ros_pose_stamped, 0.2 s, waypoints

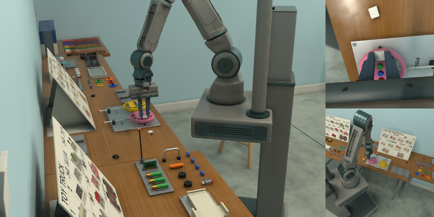R 369 167 58, 0 1 -100, 86 50 0, 17. Base. Camera -94 1601 674, 24 -90 -37, -97 -25 -3
pose: {position: {x: 0.3692, y: 0.1674, z: 0.0583}, orientation: {x: -0.498, y: -0.867, z: -0.003, w: 0.004}}
gripper: {position: 0.0168}
base: {forward: 0.0000, left: 0.0000, turn_left: 0.000}

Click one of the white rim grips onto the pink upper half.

pose: {position: {x: 0.3703, y: 0.1673, z: 0.0523}, orientation: {x: -0.498, y: -0.867, z: -0.003, w: 0.004}}
gripper: {position: 0.0071}
